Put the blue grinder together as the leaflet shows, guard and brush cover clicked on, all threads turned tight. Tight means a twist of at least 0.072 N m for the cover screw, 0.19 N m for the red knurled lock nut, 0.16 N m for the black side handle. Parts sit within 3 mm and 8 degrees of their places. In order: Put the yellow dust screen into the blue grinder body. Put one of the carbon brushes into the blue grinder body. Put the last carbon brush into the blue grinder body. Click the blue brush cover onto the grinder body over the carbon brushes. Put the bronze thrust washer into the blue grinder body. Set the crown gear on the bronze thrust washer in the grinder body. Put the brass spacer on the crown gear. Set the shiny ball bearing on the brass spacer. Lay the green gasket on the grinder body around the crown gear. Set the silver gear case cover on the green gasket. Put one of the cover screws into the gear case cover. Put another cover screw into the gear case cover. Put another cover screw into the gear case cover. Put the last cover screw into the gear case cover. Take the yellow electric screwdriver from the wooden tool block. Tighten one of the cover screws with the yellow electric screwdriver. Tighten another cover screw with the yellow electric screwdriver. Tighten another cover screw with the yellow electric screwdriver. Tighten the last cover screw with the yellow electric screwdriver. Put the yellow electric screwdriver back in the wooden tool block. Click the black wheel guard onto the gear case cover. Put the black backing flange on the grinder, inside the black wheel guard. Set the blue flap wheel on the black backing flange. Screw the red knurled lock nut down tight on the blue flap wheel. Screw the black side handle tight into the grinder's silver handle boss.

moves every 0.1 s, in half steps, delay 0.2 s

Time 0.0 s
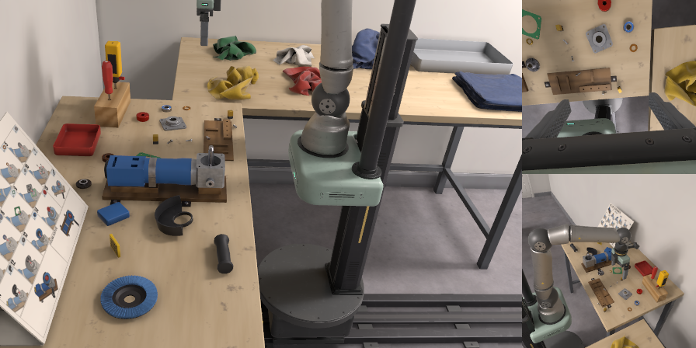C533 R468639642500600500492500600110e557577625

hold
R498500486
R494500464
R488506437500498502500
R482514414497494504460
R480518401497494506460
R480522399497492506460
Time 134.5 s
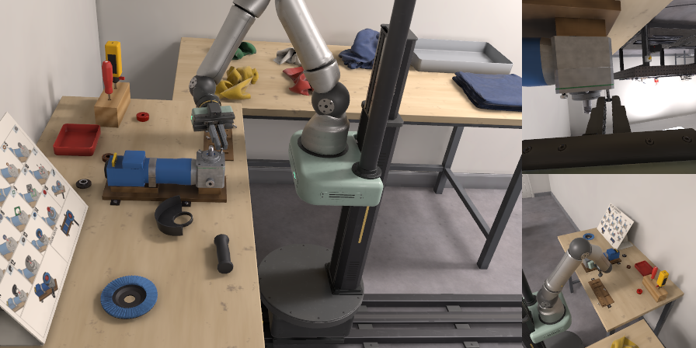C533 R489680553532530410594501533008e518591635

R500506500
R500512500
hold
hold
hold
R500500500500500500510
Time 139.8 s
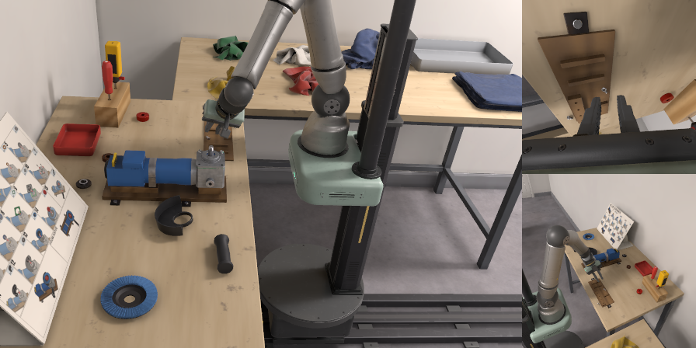C533 R478695602467578553406477475022e537582617

R496510522528482489500
R497506518515492494500
hold
hold
R496522510500500500500
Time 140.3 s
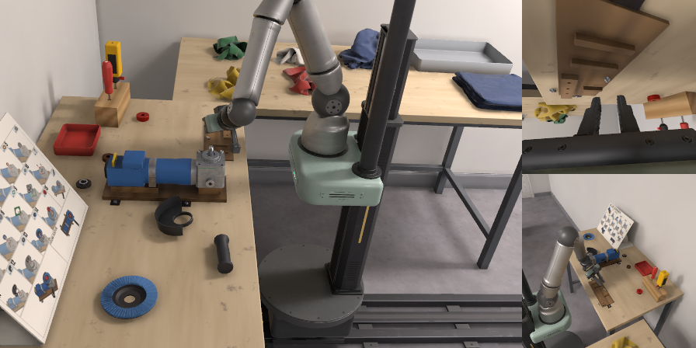C533 R477698608461562568413500450022e526587614

R491542519
R491538517
R496522510500498500500
R497516506
R497516506
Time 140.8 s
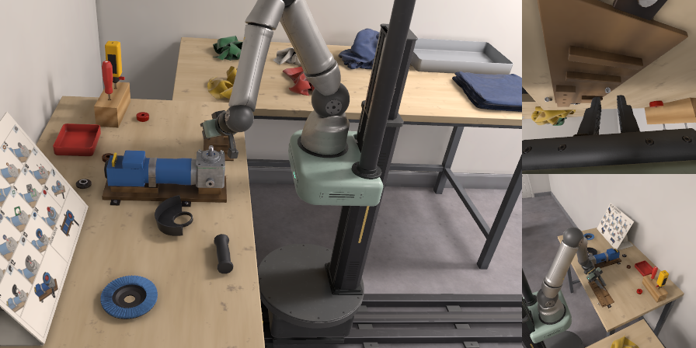C533 R476704611461562568413500450022e519590613

R497510504
hold
hold
R500500500500500500485
hold
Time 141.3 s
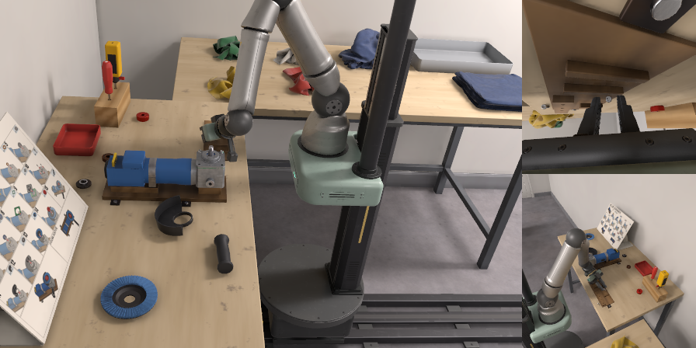C533 R475707612460562568414500449022e517592613

hold
hold
hold
R500500500500500500497
hold
hold
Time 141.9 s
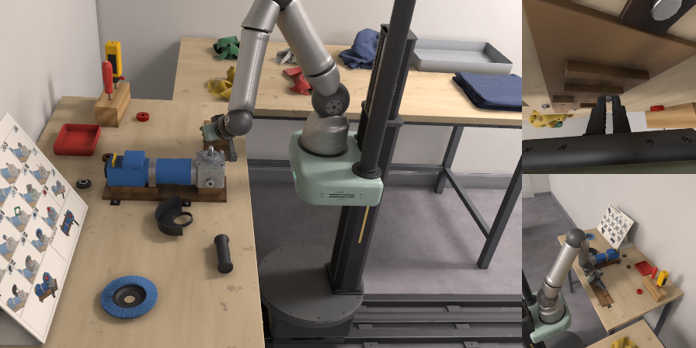C533 R475707612460562568414500449008e517592613

R503486494
R507470485500500498500
R504458462498496486500
R502452440495490471500e535480512
R499448421492484454500e527484519
R499446411488476441500e515492519
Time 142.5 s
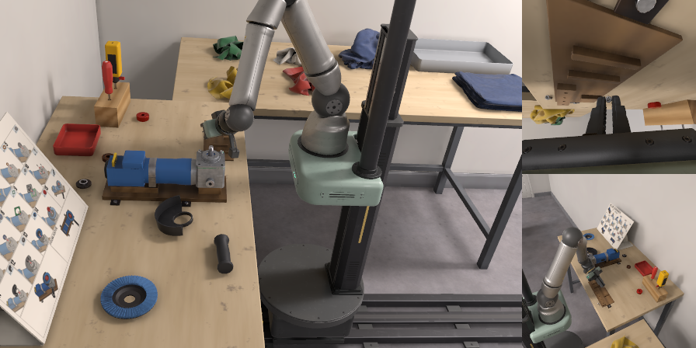C533 R476701608462564567414504448008e522589613

R499450409482470436500
R500454415480468436500
R498458416476466435500
R498460416472464437500
R498462416469464442500
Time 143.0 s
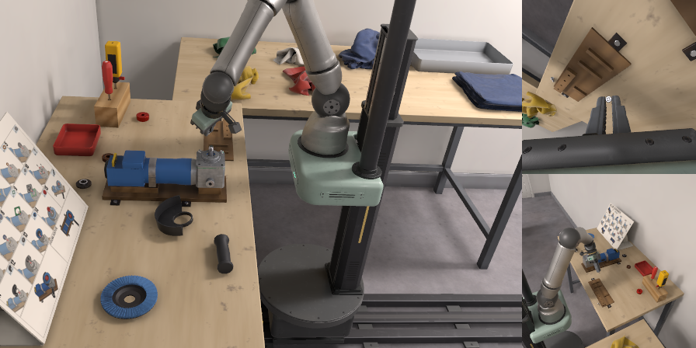C533 R476687584489585551441536428008e524587618

R498464413467464444500e422552507
R498468406463464445500e415566498
R497474400460464449500e416576484
R495488396461466457500
R494506402464472463500
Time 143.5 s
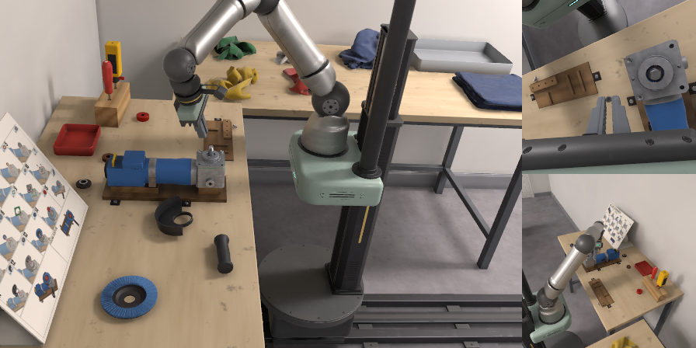C533 R476676560528593525491529405008e505600620

R496524430478484476500
R498534465491494490500
R500524488496498497500
hold
hold
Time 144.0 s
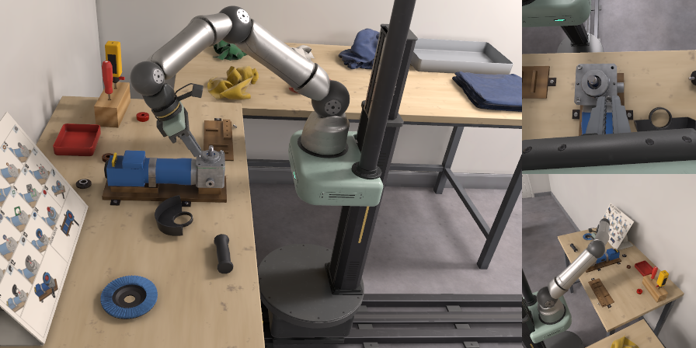C533 R475678538550586510517502401008e490618611

hold
R500508498496500501500
R500514498494500501500
R500514500496500499500
R498512500
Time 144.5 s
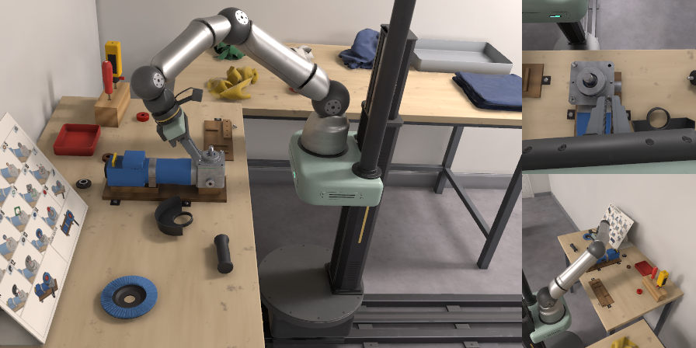C533 R475680538549587508517499401008e489618612

R500508500
hold
hold
hold
R500506500
R500512500
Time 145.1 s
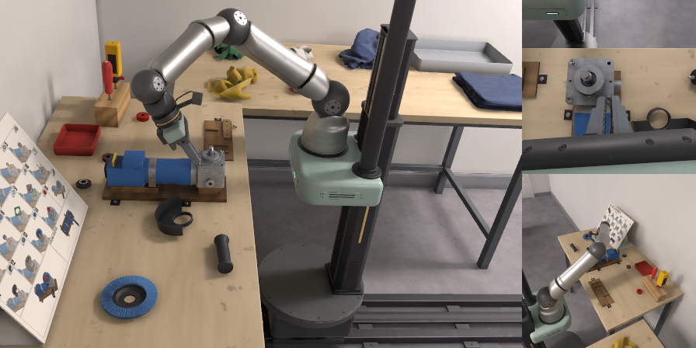C533 R475682538550587507517498401008e488619612

hold
hold
hold
R500500500500500500510
hold
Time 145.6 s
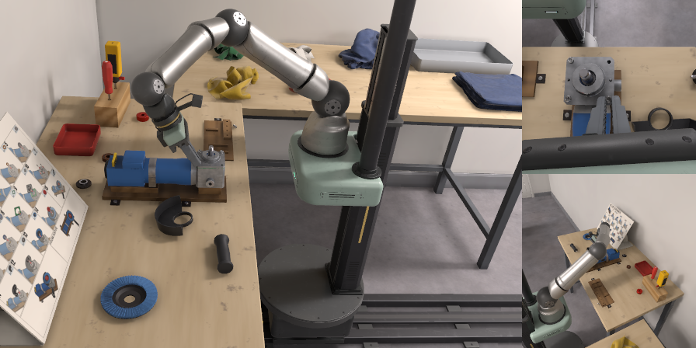C533 R475684538550587507517498401008e488620612

hold
hold
R500498500
R498494500
R490480498
R482458497
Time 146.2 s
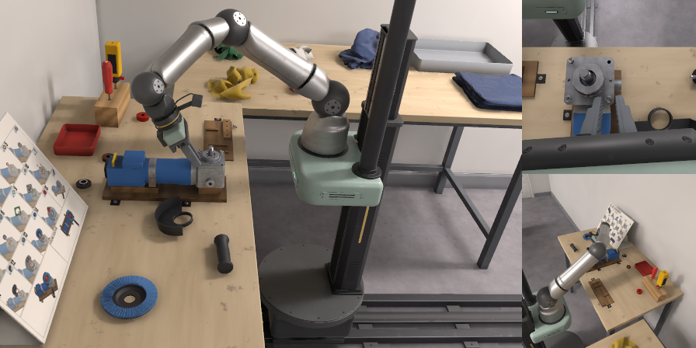C533 R475684538550587507517498401018e488620612

R482458499
R492480501
hold
hold
Re505492497
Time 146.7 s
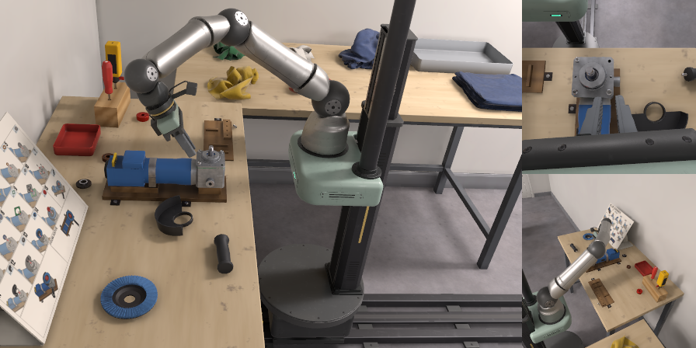C533 R471676538550587507517498401018e489619611

Re519478485
R500500498e528468476
Re531468475
Re531470473
Re533472471
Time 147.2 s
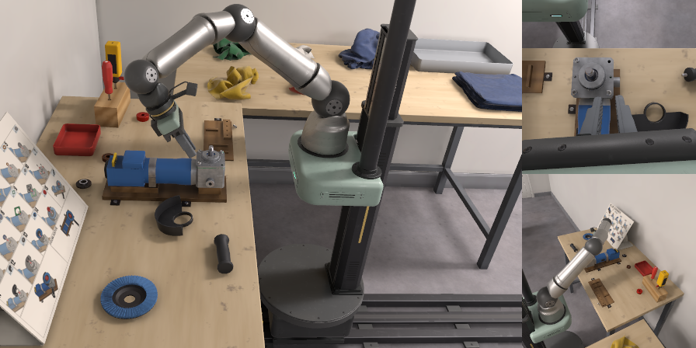C533 R471676537550587507517498401018e492615608

Re531474471
Re529478470
Re529482470
Re529484470
Re529486470
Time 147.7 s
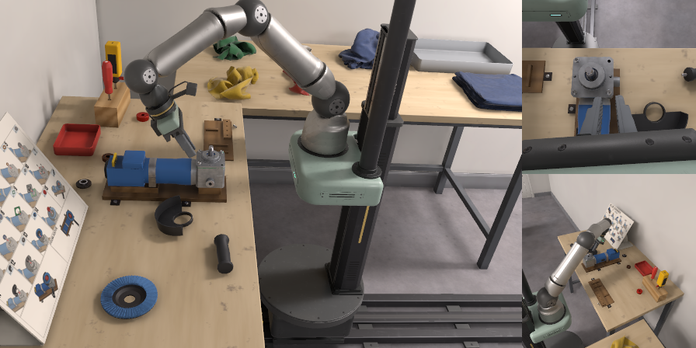C533 R471676537550587507517498401018e501607600

hold
Re510496491
hold
hold
hold
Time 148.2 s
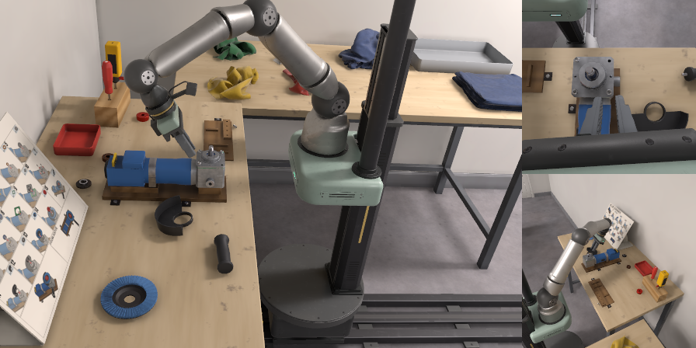C533 R471676537550587507517498401018e506604594

R505492521504506501500
R511486544508516501500
R516490563516536503500
R516498572524552504505
R516504572528558503500
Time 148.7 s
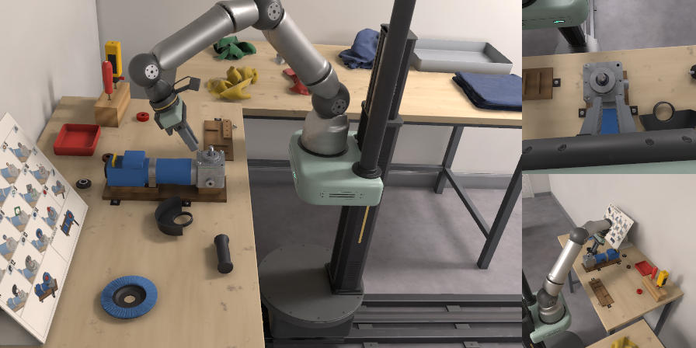C533 R473675544550587506507503400018e509601596

R515508567528560503500
R514510561528560503500
R514510559528560501500
R513512555529560499500
R511512553529558499500
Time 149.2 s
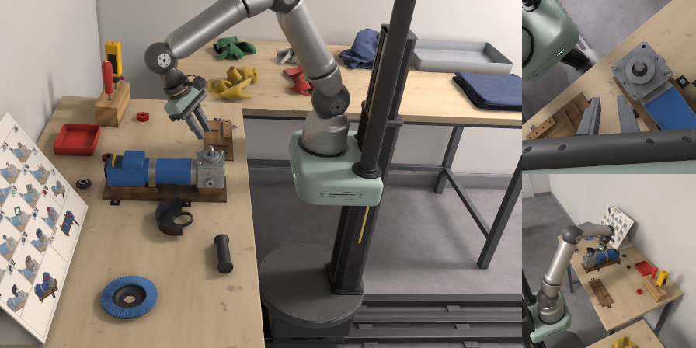C533 R478676563549587500452527416023e520591605

R512512551529558499500
R512512551529560499500
R512512551529560499500
R510514548529560497500
R510514546527560496500
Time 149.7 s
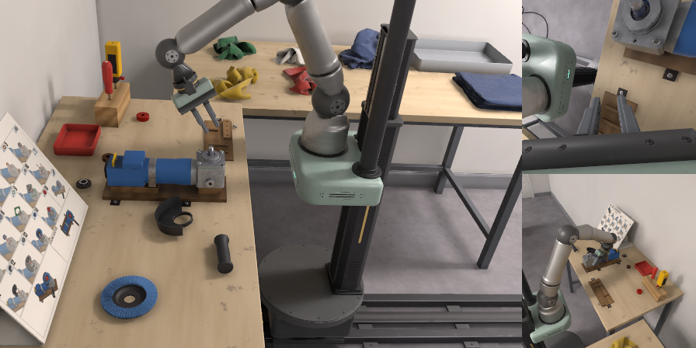C533 R481680578549587496417545466023e526587609

R512514547527558496500
R512512547527558494500
R510514548528560492500
R510514548528560492500
R512516549528560492500
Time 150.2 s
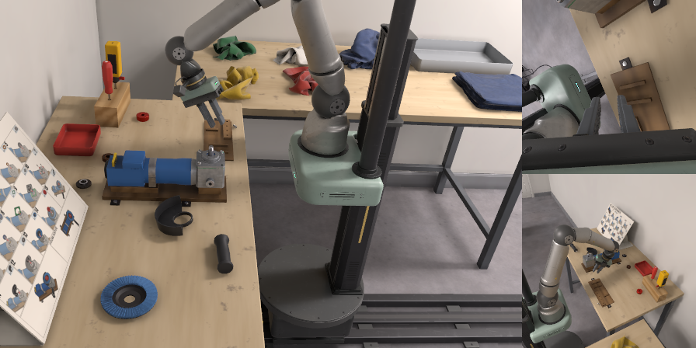C533 R484684591548587490418549529023e530585613

R512516549528560492500
R512516549528558492500e506500501
R512516551528558491500
R514516551528560489500
R513518555526560488500
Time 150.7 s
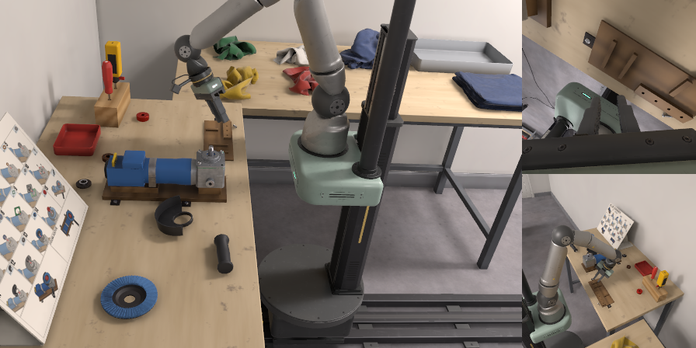C533 R487688605548586485454539580023e532584615

R513520555526558490500
R514520559528558489500
R516522562527558486500
R515524565524556488500
R517522566524550488500
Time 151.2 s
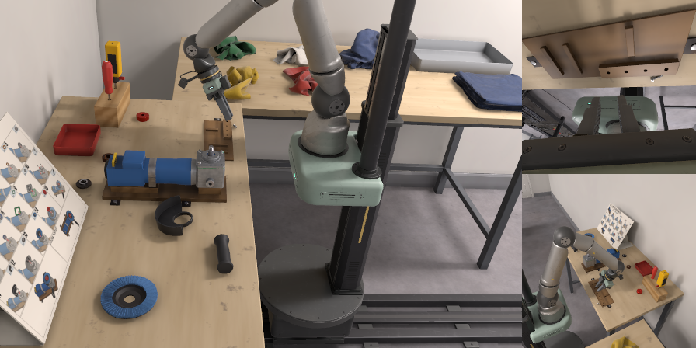C533 R491694621548586480511516598023e531584617

R517518556516532490500
R511514542507516497500
R506508523
R503502507502500500500
hold
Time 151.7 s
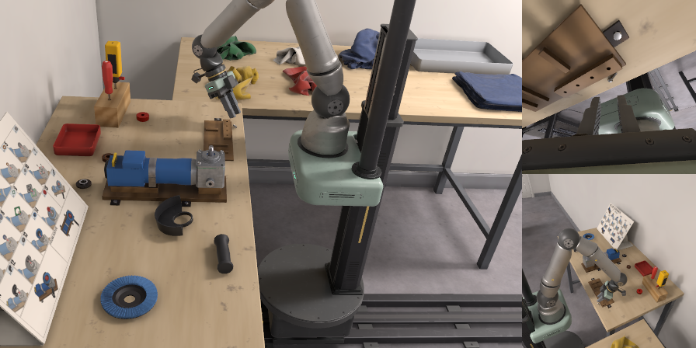C533 R495699635547585476544501590023e526586620

hold
R505522497500506500500
R509544493500514500500
R509538495
R507524497
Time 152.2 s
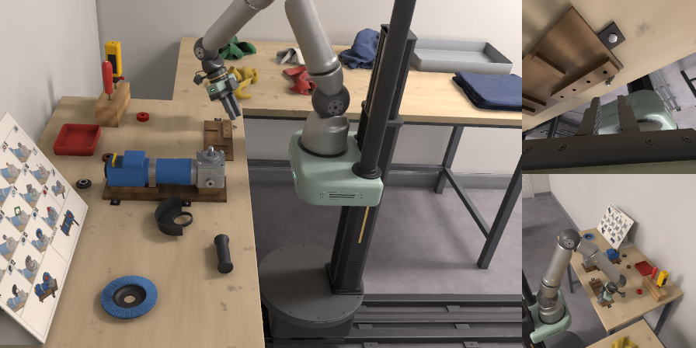C533 R496702635546585476547500588023e525587620

R503518496
R503516496
hold
R502504500
R500502502500502500484
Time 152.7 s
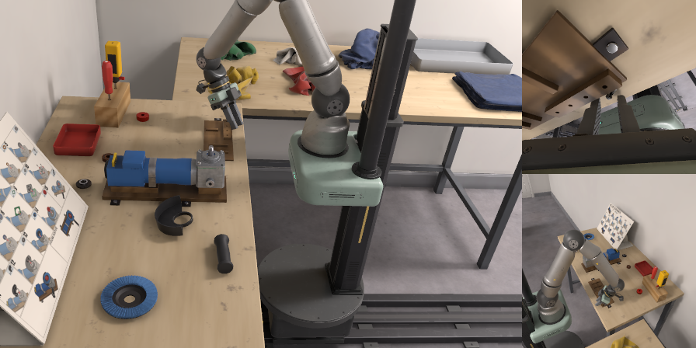C533 R498709634546585474549500587023e521589620

R500500500
hold
hold
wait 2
R498488502500500500497
R491476503
